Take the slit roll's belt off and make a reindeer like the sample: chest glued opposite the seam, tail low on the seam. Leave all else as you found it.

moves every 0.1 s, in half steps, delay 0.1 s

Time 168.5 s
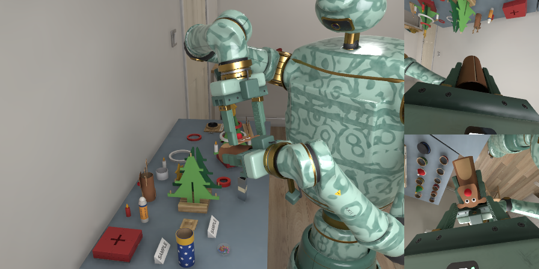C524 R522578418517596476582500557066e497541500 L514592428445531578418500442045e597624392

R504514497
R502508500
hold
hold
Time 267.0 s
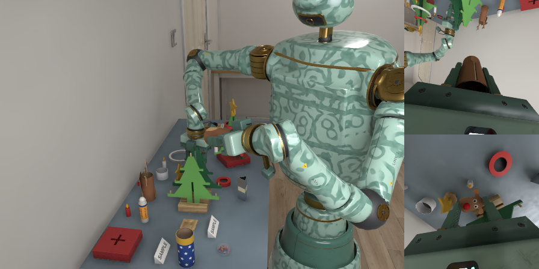C524 R488662547497600496587500451051e496574616 L506592452445531577419500442045e589623418

R494510592
R483522583
R470532577e540496527
R463542572e524500515
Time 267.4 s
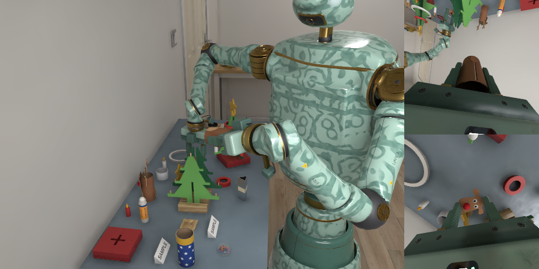C524 R485665565497600495587500451051e508572626 L506592452445531577419500442045e589623418

R463546566500500500500e509502505
R474550544
R489552522
R497544506
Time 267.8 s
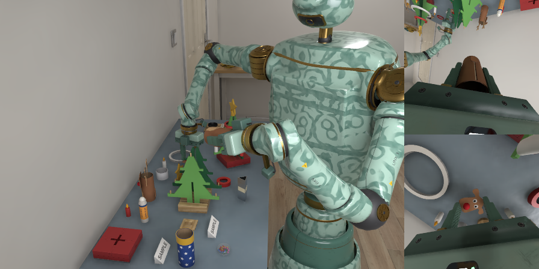C524 R479674576497600495587500451051e508572626 L506591452445531577419500442045e589623418

R500532502
R502518500
hold
hold
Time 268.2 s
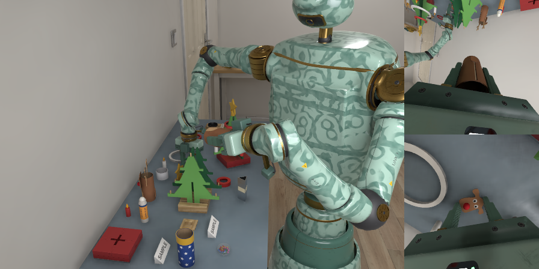C524 R479682577497600495587500451051e504574623 L506592452445531577419500442045e589623418

hold
R500500500500498500510
hold
R500500500500500500500
hold
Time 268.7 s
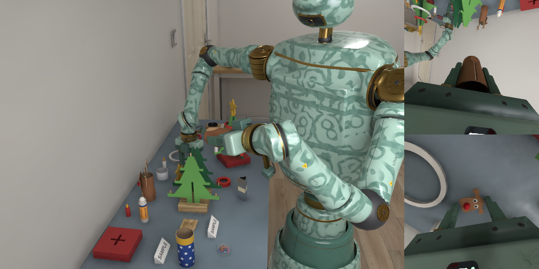C524 R478682577497600495587500451061e504574623 L506592452445531577419500442045e589623418

hold
hold
R500482500
R500466500500496500500
R498466500502478500500
